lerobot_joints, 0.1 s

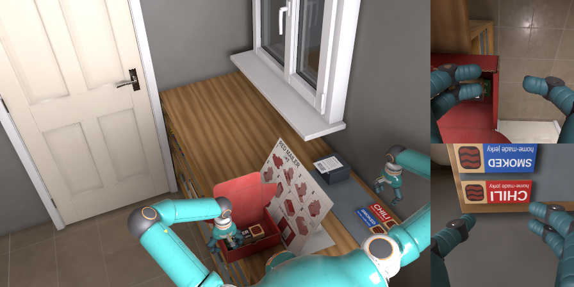R joints 105 106 -111 98 101 -71 2, 382 -551 148, 4 -7 -100, 99 11 4, 62, tips 0 -40 146, 12 38 146, -12 39 147. L joints 117 58 -108 119 102 -62 -11, 384 129 130, 1 0 -100, -4 100 0, 42, tips 0 30 129, 12 -29 131, -12 -29 131. Torso joints 478. Base. Camera -496 340 1389, 75 -18 -64, -30 -95 -8
{"right_j1.pos": 105.5, "right_j2.pos": 106.1, "right_j3.pos": -110.7, "right_j4.pos": 98.0, "right_j5.pos": 101.0, "right_j6.pos": -71.0, "right_j7.pos": 2.4, "right_grip.pos": 49, "right_thumb_x.pos": 0.0, "right_thumb_y.pos": -40.2, "right_thumb_z.pos": 145.5, "right_index_x.pos": 11.5, "right_index_y.pos": 38.4, "right_index_z.pos": 146.4, "right_middle_x.pos": -11.5, "right_middle_y.pos": 38.6, "right_middle_z.pos": 146.6, "left_j1.pos": 116.8, "left_j2.pos": 58.0, "left_j3.pos": -107.7, "left_j4.pos": 119.4, "left_j5.pos": 102.2, "left_j6.pos": -61.5, "left_j7.pos": -10.5, "left_grip.pos": 34, "left_thumb_x.pos": 0.0, "left_thumb_y.pos": 30.4, "left_thumb_z.pos": 129.3, "left_index_x.pos": 11.5, "left_index_y.pos": -29.1, "left_index_z.pos": 130.7, "left_middle_x.pos": -11.5, "left_middle_y.pos": -29.0, "left_middle_z.pos": 130.9, "t1.pos": 477.8, "forward.pos": 0.0, "left.pos": 0.0, "turn_left.pos": 0.0}

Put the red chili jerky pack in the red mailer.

{"right_j1.pos": 108.2, "right_j2.pos": 103.9, "right_j3.pos": -120.1, "right_j4.pos": 96.3, "right_j5.pos": 101.6, "right_j6.pos": -65.4, "right_j7.pos": 3.2, "right_grip.pos": 49, "right_thumb_x.pos": 0.0, "right_thumb_y.pos": -40.4, "right_thumb_z.pos": 145.5, "right_index_x.pos": 11.5, "right_index_y.pos": 38.0, "right_index_z.pos": 146.5, "right_middle_x.pos": -11.5, "right_middle_y.pos": 38.1, "right_middle_z.pos": 146.6, "left_j1.pos": 116.9, "left_j2.pos": 58.1, "left_j3.pos": -107.7, "left_j4.pos": 119.5, "left_j5.pos": 102.2, "left_j6.pos": -61.6, "left_j7.pos": -10.5, "left_grip.pos": 33, "left_thumb_x.pos": 0.0, "left_thumb_y.pos": 29.9, "left_thumb_z.pos": 129.4, "left_index_x.pos": 11.5, "left_index_y.pos": -29.2, "left_index_z.pos": 130.6, "left_middle_x.pos": -11.5, "left_middle_y.pos": -29.1, "left_middle_z.pos": 130.8, "t1.pos": 477.5, "forward.pos": 0.0, "left.pos": 0.0, "turn_left.pos": 0.0}
